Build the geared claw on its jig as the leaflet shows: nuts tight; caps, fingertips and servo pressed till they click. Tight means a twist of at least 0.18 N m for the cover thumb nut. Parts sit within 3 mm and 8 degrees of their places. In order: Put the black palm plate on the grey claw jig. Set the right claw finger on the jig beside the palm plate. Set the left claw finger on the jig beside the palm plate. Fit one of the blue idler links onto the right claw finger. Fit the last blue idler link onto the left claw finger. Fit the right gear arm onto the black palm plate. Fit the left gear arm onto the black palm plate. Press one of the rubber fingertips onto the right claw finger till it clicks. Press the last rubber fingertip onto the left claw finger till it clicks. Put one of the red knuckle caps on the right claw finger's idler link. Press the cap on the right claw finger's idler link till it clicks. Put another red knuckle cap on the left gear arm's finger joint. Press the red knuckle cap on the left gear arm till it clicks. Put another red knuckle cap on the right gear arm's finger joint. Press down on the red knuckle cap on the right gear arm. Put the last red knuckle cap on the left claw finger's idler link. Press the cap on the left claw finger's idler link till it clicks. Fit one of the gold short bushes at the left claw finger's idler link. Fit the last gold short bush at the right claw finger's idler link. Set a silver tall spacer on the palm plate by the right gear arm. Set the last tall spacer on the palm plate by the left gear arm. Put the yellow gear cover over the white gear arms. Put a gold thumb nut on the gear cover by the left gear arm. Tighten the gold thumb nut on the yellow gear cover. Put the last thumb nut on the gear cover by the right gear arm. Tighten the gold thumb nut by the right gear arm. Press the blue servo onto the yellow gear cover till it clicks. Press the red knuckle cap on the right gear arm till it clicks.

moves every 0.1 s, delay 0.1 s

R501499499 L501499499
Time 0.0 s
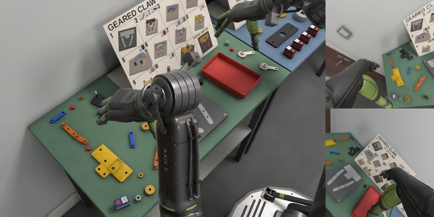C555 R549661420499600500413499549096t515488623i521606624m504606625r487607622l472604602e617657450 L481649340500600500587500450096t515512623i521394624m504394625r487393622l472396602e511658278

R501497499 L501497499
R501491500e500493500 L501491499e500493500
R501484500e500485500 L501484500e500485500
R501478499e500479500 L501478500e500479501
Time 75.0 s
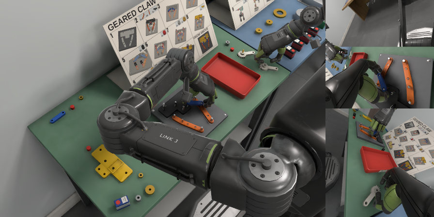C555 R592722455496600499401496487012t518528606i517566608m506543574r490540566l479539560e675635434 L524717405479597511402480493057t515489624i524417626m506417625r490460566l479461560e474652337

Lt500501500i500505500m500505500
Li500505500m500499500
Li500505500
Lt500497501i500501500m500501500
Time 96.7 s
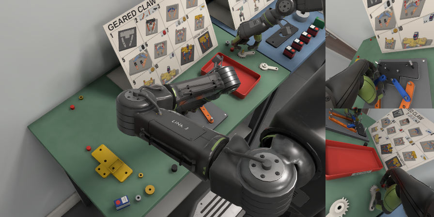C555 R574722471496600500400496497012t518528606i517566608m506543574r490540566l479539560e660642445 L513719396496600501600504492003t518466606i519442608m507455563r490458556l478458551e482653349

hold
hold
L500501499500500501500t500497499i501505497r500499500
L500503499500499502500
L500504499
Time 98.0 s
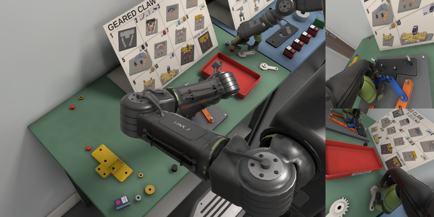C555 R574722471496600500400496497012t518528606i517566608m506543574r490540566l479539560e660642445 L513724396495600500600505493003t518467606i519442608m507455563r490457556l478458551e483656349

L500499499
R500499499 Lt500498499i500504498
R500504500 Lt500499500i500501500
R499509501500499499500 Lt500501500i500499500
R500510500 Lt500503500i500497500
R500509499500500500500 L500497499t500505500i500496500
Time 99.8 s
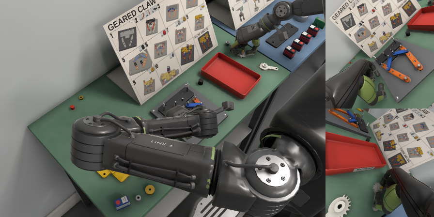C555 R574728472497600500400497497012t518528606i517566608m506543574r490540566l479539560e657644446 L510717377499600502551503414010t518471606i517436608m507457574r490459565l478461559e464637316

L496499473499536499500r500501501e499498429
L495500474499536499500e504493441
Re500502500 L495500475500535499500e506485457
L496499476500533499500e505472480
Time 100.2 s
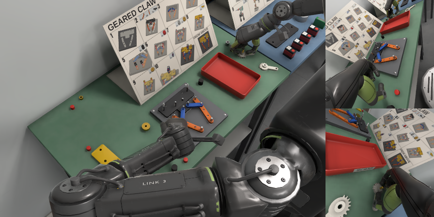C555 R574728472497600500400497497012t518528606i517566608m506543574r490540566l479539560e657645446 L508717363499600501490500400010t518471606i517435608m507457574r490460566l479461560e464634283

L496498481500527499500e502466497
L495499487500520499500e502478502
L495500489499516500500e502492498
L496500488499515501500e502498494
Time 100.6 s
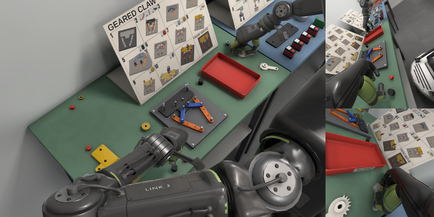C555 R574728472497600500400497497012t518528606i517566608m506543574r490540566l479539560e658644446 L507717356500600501454501411010t518471606i517435608m507457574r490460566l479461560e465625280

L497501487500517500500e502503491
L498503485500520500500e502510487
L499503488500517500500e502513490
L500501494
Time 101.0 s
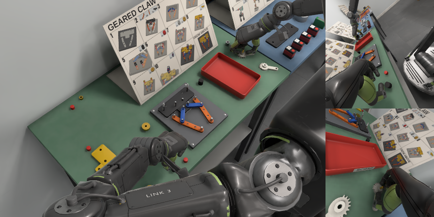C555 R574728472497600500400497497012t518528606i517566608m506543574r490540566l479539560e657644446 L506718351500600500435500424010t518471606i517435608m507457574r490460566l479461560e466627277

L500499498500502500500
hold
hold
hold
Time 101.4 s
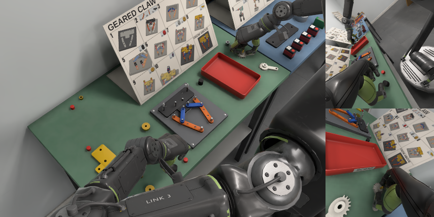C555 R574728472497600500400497497012t518528606i517566608m506543574r490540566l479539560e658644446 L505718350500600500429500429010t518471606i517435608m507457574r490460566l479461560e466629275

hold
Lt500503504i500496505m499500504
Lt500513514i500483515m499496522
Lt500525517i502470516m498475542
Lt499533511i503469509m499451543
Lt499528503i506478501m501444526
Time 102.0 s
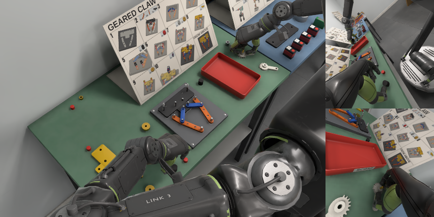C555 R574728472497600500400497497012t518528606i517566608m506543574r490540566l479539560e658644446 L505718350500600500429500429047t518490623i518410625m504444609r490460566l479461560e466629275

Lt498516499m502465508
Lt498507499i503495499m502482501
Li501498500
Lm500496500
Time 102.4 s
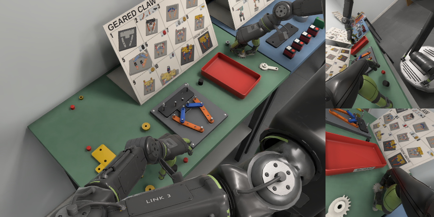C555 R574728472497600500400497497012t518528606i517566608m506543574r490540566l479539560e658644446 L505718350500600500429500429096t515512623i523394624m506396625r490460566l479461560e466629275

hold
Rt500503500i500497500
Rt500505500i501495500
hold
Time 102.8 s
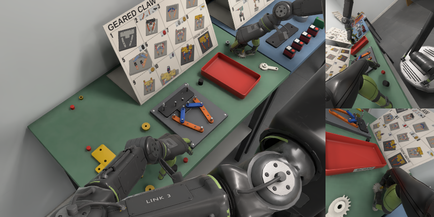C555 R574728472497600500400497497010t518529606i518565608m506543574r490540566l479539560e658644446 L505718350500600500429500429096t515512623i523394624m506394625r490460566l479461560e466629275

Ri501495500
Ri500495500
Rt500497500i499500500
Rt500500499i500499499m500500499r500500499l500500499
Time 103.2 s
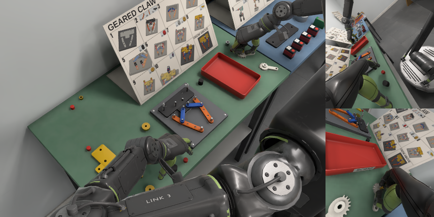C555 R574728472497600500400497497006t518531606i518560608m506543574r490540566l479539560e658644446 L505718350500600500429500429096t515512623i523394624m506394625r490460566l479461560e466629275

Rt501503498i501497498m500500497r500500497l500500497
Rt500505498i501495498l501500497
Rm500500497r500500497
Ri501495498m500500497r500500497l501501497
Rt500504499m500500497
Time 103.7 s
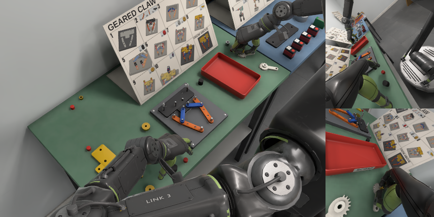C555 R574728472497600500400497497004t518532606i518559607m506543571r490540563l479539557e658644446 L505718350500600500429500429096t515512623i523394624m506394625r490460566l479461560e466629275

Rm500500497r500500497l500500498
Rm500500497r500500497l500500498
hold
Rm500500497r500501498l500501498
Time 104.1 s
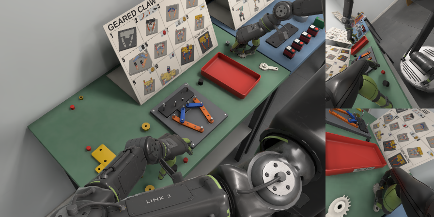C555 R574728472497600500400497497003t518533606i519559608m507543567r490540559l479540554e658644446 L505718350500600500429500429096t515512623i523394624m506394625r490460566l479461560e466629275

R501499499
hold
Rm500501499r499501499l500501499
hold
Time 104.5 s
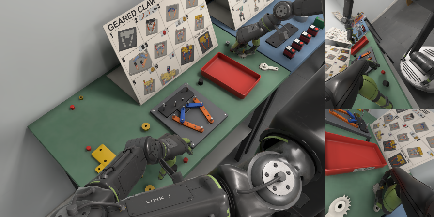C555 R574728472497600500400497497004t517533606i519559608m507544563r490542557l478541551e658644446 L505718350500600500429500429096t515512623i523394624m506394625r490460566l479461560e466629275

hold
R500487499t501503498m500501499r500501499 Lt500491501i500509501m500510500
R499474499 Lt500488501i500512501m500512500
R496462496 Lt500486501i500513500m500512500
R492457491500501500500 Lt500488500i500512500m500512500
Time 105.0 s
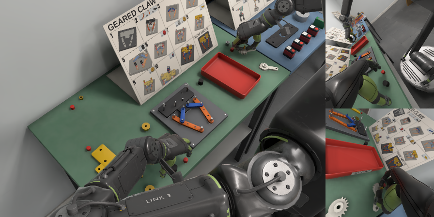C555 R573718471497600500400497497004t518533606i519559608m506545563r490542556l478542551e660641445 L505718350500600500429500429079t515500624i523407625m506405625r490460566l479461560e466629275

R484462483500502500500 Lt500487500i500512500m500512500
R476472476500503500500e495493504 Lt500487500i500513500m500512500
R469484470499503500500 L500500499t500488500i500512500m500512500
R466494467499503500500 Lt500490500i500512500m500512500
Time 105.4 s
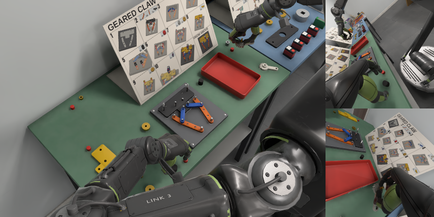C555 R563706461496600500400496501004t518533606i519559608m506545563r490542556l478542551e659639446 L506718350500600500429500429048t515485624i523422625m506420625r490460566l479461560e466629275

R465500465500503499500 Lt500491500i500510500m500512500
R465499465500503500500 Lt500492500i500505500m500505500
R465499465500503501500 Lt500497500i500503500m500504500
R465499465500504500500e465507513 Lt500497500
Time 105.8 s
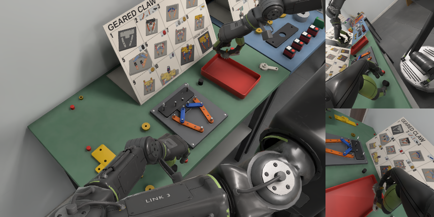C555 R548706446497600500400497505004t518533606i519559608m506545563r490542556l478542551e647642451 L505718350500600500429500429029t515475624i523431625m506431625r490460566l479461560e466629275

R466499465499504500500e462506512 Lt501493498i500505499m500505498r500500499l500500499
R466498466499503500500 Lt500499500i500501500m500501500r500499500l500501500
R466499466500503500500
R466499465500503501500 Lt499502501r500500501
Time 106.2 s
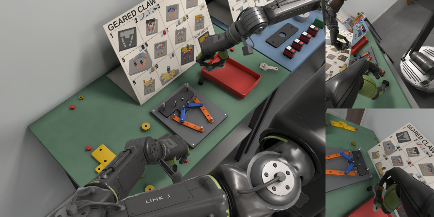C555 R532706431497600499401497510004t518533606i519559608m506545563r490542556l478542551e629646455 L505718350500600500429500429025t515473624i523434625m506433625r490459566l479461560e466629275

R466499465500503501500
R466501466500504500500 Ll500499500
R470509469500503500500e454513494
R475517475500503500500
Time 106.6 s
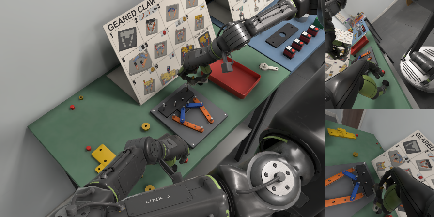C555 R518708416497600499401497515004t518533606i519559608m506545563r490542556l478542551e608652454 L505718349500600500429500429025t515474625i523433625m506433625r490460566l479461560e466629275

R485521484
R495521493
R500512498
R501503500
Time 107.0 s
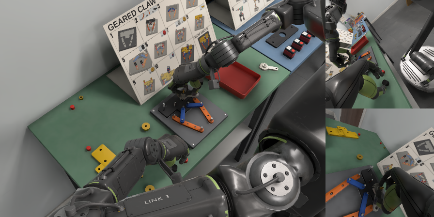C555 R513716412498600499401498517004t518533606i519559608m506545563r490542556l478542551e602657451 L505718349500600500429500429025t515474625i523433625m506433625r490460566l479461560e466629275

hold
hold
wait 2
R502498500 L502499500
R502498501 L502498501
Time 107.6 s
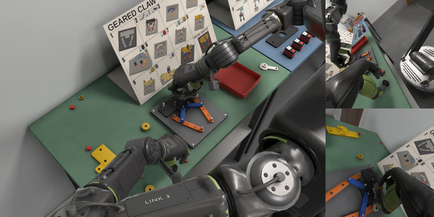C555 R513716412497600499401497517004t518533606i519559608m506545563r490542556l478542551e602658451 L505718349500600500429500429025t515474625i523433625m506433625r490460566l479461560e466629275

hold
hold
hold
R500502499502498500500
R500504499503497499500
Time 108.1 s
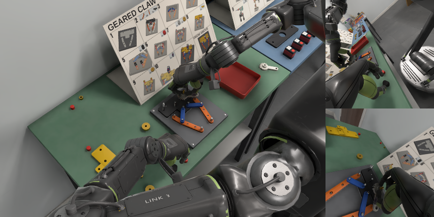C555 R513716412497600499401497516004t518533606i519559608m506545563r490542556l478542551e602658451 L505718350500600500429500429025t515474625i523433625m506433625r490460566l479461560e466629275

R500504499502498499500
R501503500
R501502500
R501502500
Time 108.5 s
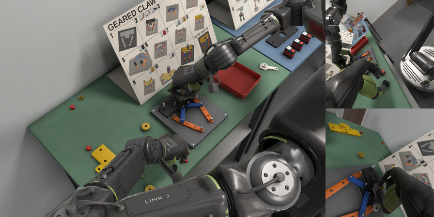C555 R513718412498600502401498514004t518533606i519559608m506545563r490542556l478542551e601659451 L505718350500600500429500429025t515474625i523433625m506433625r490460566l479461560e466629275

R501503499
R502503500
hold
R501500500
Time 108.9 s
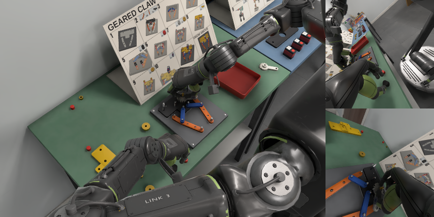C555 R513720412498600502401498514004t518533606i519559608m506545563r490542556l478542551e601659451 L505718350500600500429500429025t515474625i523433625m506433625r490460566l479461560e466629275

hold
hold
R501503500500500499500
R501506500
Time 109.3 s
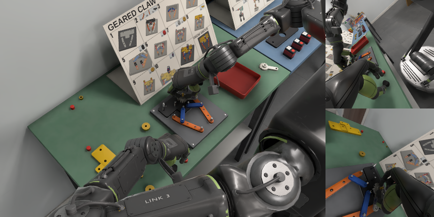C555 R513720412498600502401498514004t518533606i519559608m506545562r490542556l478542551e601659450 L505718350500600500429500429025t515474625i523433625m506433625r490460566l479461560e466629275

R501504500
hold
hold
Rt500502499i500496498
Rt500501500i500499500
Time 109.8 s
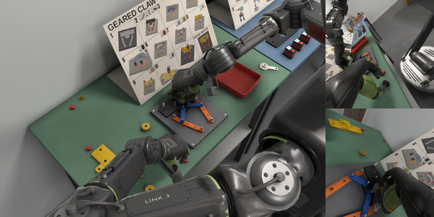C555 R513722412499600502401499514004t518533606i519559608m506545563r490542556l478542551e601660450 L505718350500600500429500429025t515474625i523433625m506433625r490460566l479461560e466629275

Rt500499500i500501500
Rt500496501i500503500
Rt500494501i500505500
Rt500496500i500504500
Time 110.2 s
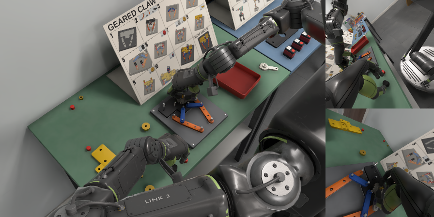C555 R513722412499600502401499514006t518531607i518561608m506545563r490542556l478542551e601660450 L505718350500600500429500429025t515474625i523433625m506433625r490460566l479461560e466629275

Ri499504500m500499505r500500503l500499501
Rt499500499m500498507r500499504l500498505
R502497500m500499508r500500505l500499504
R502488500m500500506r500499504l500499503
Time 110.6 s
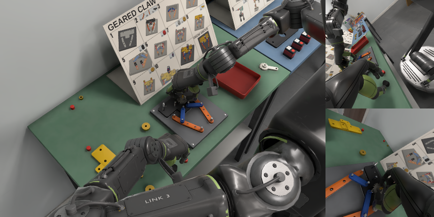C555 R513722412499600502401499514012t518527607i518566608m507544567r490542559l478540553e601660450 L505718350500600500429500429025t515474625i523433625m506433625r490460566l479461560e466629275

R505477502m500500504r500500503l500500502
R515472508500498500500m500500503e515479509
R527473514500497500500r500500502l501500502e529477511
R537484519499497500500r500500502e542482509 L502499500
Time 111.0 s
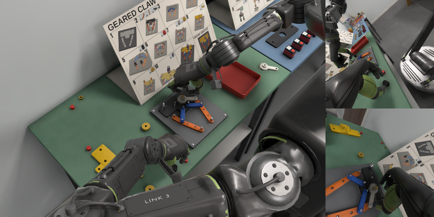C555 R516714414499600502401499512012t517528606i517566608m506543573r490541563l478540557e604655452 L505718350500600500429500429025t515474625i523433625m506433625r490460566l479461560e466629275

R542494522499496500500l501500502
R544498523499496500500r500499501
R543499522499496501500r500499501l500500501
R543499522500496501500
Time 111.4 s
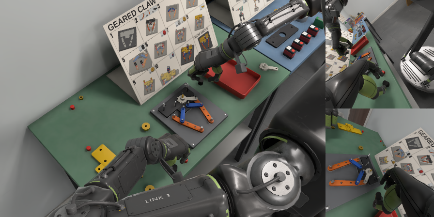C555 R533710423499600501400499507012t517528606i517566608m507543574r490541565l479540559e625648455 L506718350500600500429500429025t515474625i523433625m506433625r490460566l479461560e466629275

R543499522500496500500
R543499522500496500500
R543500522499496500500
R543500522499496500500
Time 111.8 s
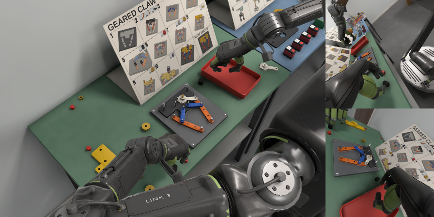C555 R554710434497600501400497500012t517528606i517566608m507543574r490540566l478540559e654641448 L506718350500600500429500429025t515474625i523433625m506433625r490460566l479461560e466629276

R542499522500496500500
R542499523500496500500
R542499522500496500500
R543500522500496500500
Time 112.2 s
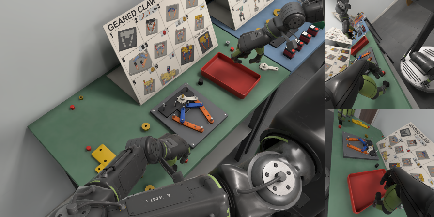C555 R573710445497600500400497495012t517528606i517566608m507543574r490540566l478540559e670637438 L506718350500600500429500429025t515474625i523433625m506433625r490460566l479461560e466629276

R542503521500496500500
R536514518500495500500
R527525514499496500500
R516527509500497500500
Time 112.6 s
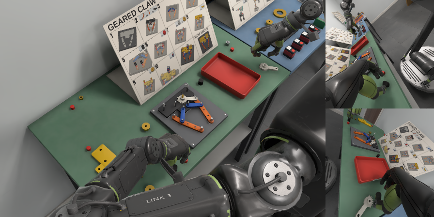C555 R588713453496600500401496489012t517528606i517566608m507543574r490540566l478540559e676635432 L506718350500600500429500429025t515474625i523433625m506433625r490460566l479461560e466629276

R506523503
R502513500
R500503499500500500500
hold
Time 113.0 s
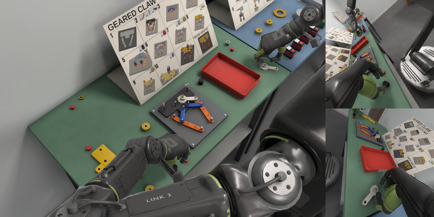C555 R593722456496600500401496487012t517528606i517566608m507543574r490540566l478540559e675636434 L506718350500600500429500429025t515474625i523433625m506433625r490460566l479461560e466629276

hold
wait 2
R499499499
R498499499
hold
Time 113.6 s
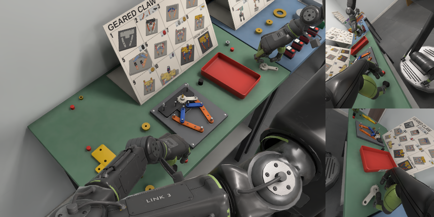C555 R592722455496600500401496487012t517528606i517566608m506543574r490540566l478540559e675636434 L506718350500600500429500429025t515474625i523433625m506433625r490460566l479461560e466629276

R500499499
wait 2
R500503499
R500507499
R500510500
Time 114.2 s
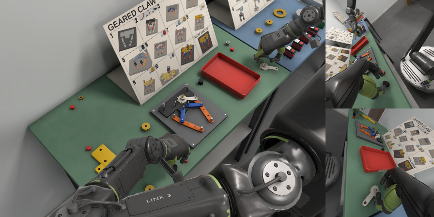C555 R592724455496600500401496486012t517528606i517566608m506543574r490540566l478540559e674636434 L506718350500600500429500429025t515474625i523433625m506433625r490460566l479461560e466629276

R500510500
R500508499
R500505499
R500502499
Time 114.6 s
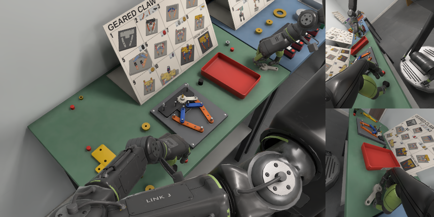C555 R592728455496600500401496487012t517528606i517566608m507543574r490540566l478540559e672637436 L506718350500600500429500429025t515474625i523433625m506433625r490460566l479461560e466629276

hold
hold
Rt500505500i500495500
hold
Ri500495500
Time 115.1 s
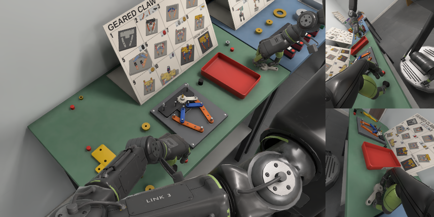C555 R592728455496600500401496487009t517530606i518564608m507543574r490540566l478540559e672637436 L506718350500600500429500429025t515474625i523433625m506433625r490460566l479461560e466629276

Ri501495500
Rt500501500i501495500
Ri500499499
Rt500500499i500498498
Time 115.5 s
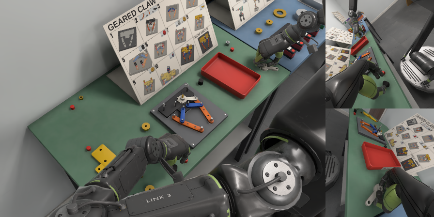C555 R592728455496600500401496487004t517532606i518560609m507543574r490540566l478540559e672637436 L506718350500600500429500429025t515474625i523433625m506433625r490460566l479461560e466629276

R500500500t501503498i501496497m500500497r500500497l500500498
Ri501496498l501500497
Rt501504499i501495499m500500497r500500497
Rm500500497r500500497l501501498
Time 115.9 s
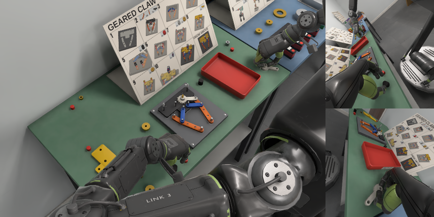C555 R592728455496600500401496487003t518533606i519559607m507544572r490540563l479540557e672637436 L506718350500600500429500429025t515474625i523433625m506433625r490460566l479461560e466629276

Rm500500497l501500498
R500499499m500500497r500500497l500500498
R500497499i501495497m500500497l500500498
R499487499m500500497r500501497l500500498
